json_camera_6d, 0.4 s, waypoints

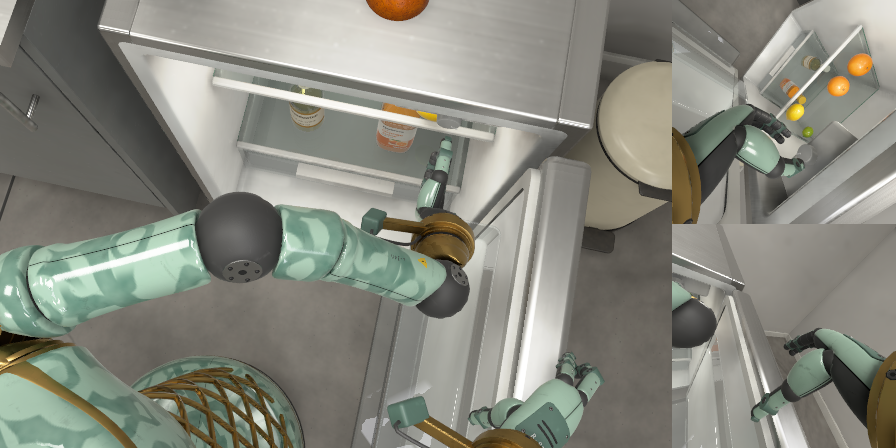R 172 152 626, 4 5 100, 87 -49 -1, 81, tips 13 -10 103, 18 89 104, 3 90 105. L 123 -80 800, 21 -94 26, 2 -26 -96, 34, tips 13 -16 104, 18 -62 106, 4 -63 105. Camera 1534, 1 -23 -97
{"right": {"position": [0.172, 0.152, 0.626], "rotation": [-0.492, -0.869, 0.062, 0.870, -0.493, -0.007], "gripper": 0.081, "thumb": [0.013, -0.010, 0.103], "index": [0.018, 0.089, 0.104], "middle": [0.003, 0.090, 0.105]}, "left": {"position": [0.123, -0.080, 0.800], "rotation": [-0.977, -0.209, 0.042, 0.015, -0.265, -0.964], "gripper": 0.034, "thumb": [0.013, -0.016, 0.104], "index": [0.018, -0.062, 0.106], "middle": [0.004, -0.063, 0.105]}}

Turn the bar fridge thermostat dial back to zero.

{"right": {"position": [0.172, 0.152, 0.626], "rotation": [-0.492, -0.869, 0.061, 0.870, -0.493, -0.007], "gripper": 0.081, "thumb": [0.013, -0.010, 0.103], "index": [0.018, 0.089, 0.104], "middle": [0.003, 0.090, 0.105]}, "left": {"position": [0.130, -0.108, 0.816], "rotation": [-0.977, -0.209, 0.041, 0.016, -0.264, -0.964], "gripper": 0.034, "thumb": [0.012, -0.016, 0.105], "index": [0.018, -0.063, 0.106], "middle": [0.004, -0.063, 0.105]}}
